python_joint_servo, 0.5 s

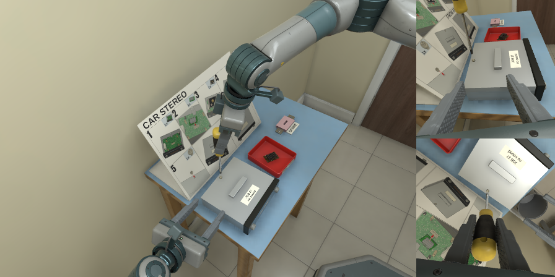R joints 96 14 -95 88 -95 77 -130, 680 35 222, 22 11 -97, -43 90 1, 32. L joints 34 37 -28 86 102 -74 114, 641 168 99, 9 -88 -47, -99 -10 0, 70. Torso joints 713. Base. Camera 406 423 815, 40 -50 -77, -82 -56 -7
right.servo_j([1.681, 0.239, -1.661, 1.535, -1.653, 1.339, -2.271])
right.gripper.move(0.032)
left.servo_j([0.595, 0.643, -0.484, 1.498, 1.775, -1.296, 1.983])
left.gripper.move(0.070)
torso.move(0.713)
base.move(0.000, 0.000, 0.000)

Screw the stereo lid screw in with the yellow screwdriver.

right.servo_j([1.661, 0.240, -1.673, 1.544, -1.680, 1.318, -2.260])
right.gripper.move(0.000)
